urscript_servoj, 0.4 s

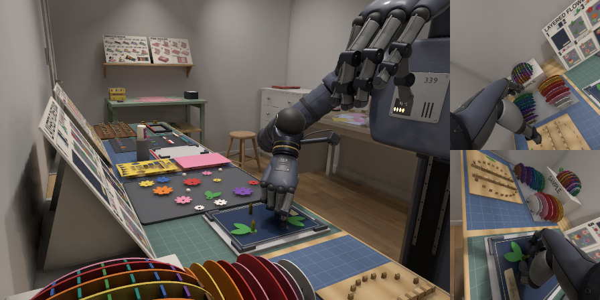R joints 40 30 -52 116 41 -78 19, 475 -38 20, -1 0 -100, 72 69 -1, 15, tips 18 26 107, 17 69 108, 6 43 75, -10 41 66, -22 40 59. L joints 77 33 -35 103 51 -115 40, 563 206 315, 0 0 -100, -100 0 0, 96, tips 15 12 123, 21 -106 124, 4 -106 125, -13 -107 122, -28 -104 102. Torso joints 645. Base. Camera 896 445 345, -46 -85 -26, -88 48 2
servoj([0.6991, 0.5206, -0.9029, 2.0285, 0.7183, -1.3580, 0.3361]) # right
rq_move(215) # right
set_thumb([0.018, 0.026, 0.107]) # right
set_index([0.017, 0.069, 0.108]) # right
set_middle([0.006, 0.043, 0.075]) # right
set_ring([-0.010, 0.041, 0.066]) # right
set_little([-0.022, 0.040, 0.059]) # right
servoj([1.3390, 0.5727, -0.6034, 1.7966, 0.8958, -2.0123, 0.7053]) # left
rq_move(0) # left
set_thumb([0.015, 0.012, 0.123]) # left
set_index([0.021, -0.106, 0.124]) # left
set_middle([0.004, -0.106, 0.125]) # left
set_ring([-0.013, -0.107, 0.122]) # left
set_little([-0.028, -0.104, 0.102]) # left
set_torso([0.645])
set_base([0.000, 0.000, 0.0000])

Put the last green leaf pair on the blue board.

servoj([0.7276, 0.5193, -0.8551, 2.0864, 0.6694, -1.4835, 0.4979]) # right
rq_move(214) # right
set_middle([0.006, 0.043, 0.074]) # right
set_ring([-0.010, 0.041, 0.065]) # right
set_little([-0.021, 0.039, 0.060]) # right
set_base([0.000, 0.000, -0.0003])
